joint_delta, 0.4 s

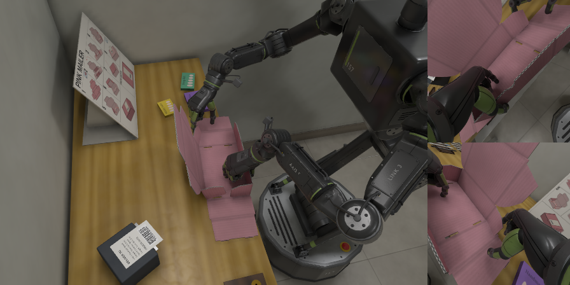R joints 24 37 -30 98 53 -57 5, 507 -169 802, -1 24 -97, 90 44 10, 43, tips 15 7 125, 14 87 126, 6 43 75, -10 40 66, -22 39 60. L joints 53 32 -81 108 30 -72 60, 436 52 781, -10 4 -99, -94 32 10, 37, tips 15 -13 124, 15 -86 125, 6 -44 71, -10 -40 63, -21 -39 58. Torso joints 413. Base. Camera 687 621 1680, -17 -62 -77, -97 23 4

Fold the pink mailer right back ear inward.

R477507505555476496537499t500500500i501499499m500500500r500500500l500500500 L498497496491512498495485t500499500i501506500m500500495r500499496l501500497 B500500500
